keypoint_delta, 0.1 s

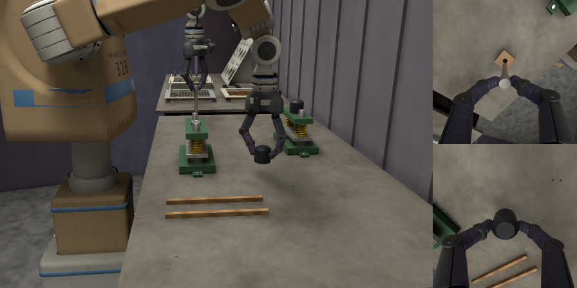R 109 296 894, 0 100 0, 84 0 -54, 32, tips 0 -24 145, 0 25 146. L -67 200 1276, 1 100 0, -69 0 -72, 12, tips 0 15 146, 0 -14 146. Base. Camera 360, 0 30 95, 100 0 0

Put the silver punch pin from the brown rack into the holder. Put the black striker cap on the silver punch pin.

R500483500512499491488499507t500521492i500468486 L501469494508501508490501490t500480490i500530483 B500500500
